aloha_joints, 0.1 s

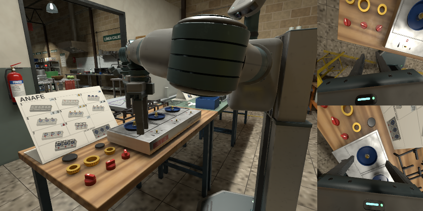R joints 92 -9 -83 71 -90 97 38, 581 186 170, 0 0 -100, 67 -74 0, 123. L joints 98 78 -89 131 97 -95 -119, 417 408 162, 0 0 -100, 14 -99 0, 42. Torso joints 655. Base. Camera 166 920 375, 34 -91 -23, -94 -34 -3
[1.713, 1.369, -1.559, 2.287, 1.692, -1.665, -2.076, 0.33, 1.612, -0.157, -1.452, 1.238, -1.574, 1.690, 0.656, 0.96, 0.655, 0.000, 0.000, 0.000]

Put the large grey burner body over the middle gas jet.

[1.646, 1.311, -1.580, 2.100, 1.617, -1.615, -2.095, 0.38, 1.599, 0.015, -1.447, 1.417, -1.564, 1.694, 0.637, 0.93, 0.655, 0.000, 0.000, 0.000]
